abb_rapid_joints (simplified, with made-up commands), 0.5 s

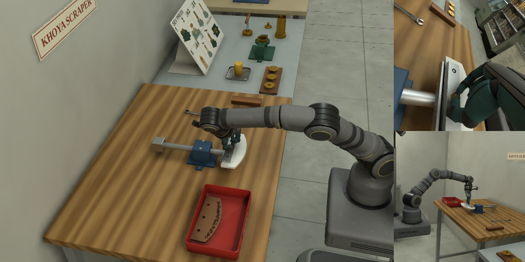R joints -31 43 -36 66 -8 96 120, 510 -6 73, 1 0 -100, -49 -87 -1, 4, tips 14 26 90, 15 48 91, 6 37 53. Torso joints 462. Base. Camera 273 1031 1023, 25 -73 -63, -96 -28 -6
MoveAbsJ [-31.4,42.8,-35.6,66.2,-8.3,95.6,119.6], v10, fine, tool0;
g_MoveTo 3.9;
Set_thumb [14.4,26.1,90.3];
Set_index [15.4,47.9,91.4];
Set_middle [5.7,37.3,53.0];
Set_torso [462.1];
Set_base [0.0,0.0,0.0];

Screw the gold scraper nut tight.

MoveAbsJ [-29.1,46.6,-35.8,60.4,-5.1,101.4,123.8], v50, fine, tool0;
g_MoveTo 0.0;
Set_thumb [15.4,31.8,87.6];
Set_index [16.3,42.9,88.7];
Set_middle [5.7,37.4,53.4];
Set_base [0.1,-0.1,0.0];
